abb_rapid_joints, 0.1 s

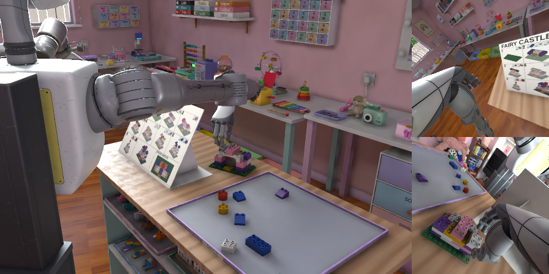R joints 68 51 -75 32 -72 112 21, 633 -424 99, 0 0 -100, -90 45 0, 46, tips 13 19 133, 25 81 135, 8 81 135, -11 45 64. L joints 77 55 -56 138 62 -102 92, 553 107 315, 0 0 -100, -100 0 0, 104, tips 9 10 133, 25 -112 135, 6 -113 135, -11 -113 131. Torso joints 715. Base. Camera -726 -490 634, 93 10 -36, 10 -99 0
T_ROB_R: MoveAbsJ [68.3,51.2,-74.8,32.2,-71.9,112.3,20.9], vmax, fine, tool0;
T_ROB_R: g_MoveTo 45.8;
T_ROB_R: Set_thumb [13.5,19.1,133.2];
T_ROB_R: Set_index [25.0,81.5,134.9];
T_ROB_R: Set_middle [7.8,80.6,134.7];
T_ROB_R: Set_ring [-10.7,44.6,64.3];
T_ROB_L: MoveAbsJ [77.0,54.7,-55.7,137.6,62.4,-102.1,92.2], vmax, fine, tool0;
T_ROB_L: g_MoveTo 103.7;
T_ROB_L: Set_thumb [8.8,9.9,133.1];
T_ROB_L: Set_index [24.9,-112.4,134.9];
T_ROB_L: Set_middle [6.5,-112.6,135.3];
T_ROB_L: Set_ring [-11.3,-113.2,131.3];
Set_torso [714.6];
Set_base [0.0,0.0,0.0];

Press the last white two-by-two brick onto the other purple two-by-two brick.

T_ROB_R: MoveAbsJ [67.3,57.2,-72.4,41.2,-69.4,112.3,27.1], vmax, fine, tool0;
T_ROB_R: g_MoveTo 53.0;
T_ROB_R: Set_thumb [13.0,16.1,134.4];
T_ROB_R: Set_index [25.8,85.8,134.9];
T_ROB_R: Set_middle [6.8,85.6,135.7];
T_ROB_R: Set_ring [-10.7,43.6,70.3];
T_ROB_L: MoveAbsJ [77.1,54.6,-55.7,137.7,62.4,-102.2,92.3], vmax, fine, tool0;
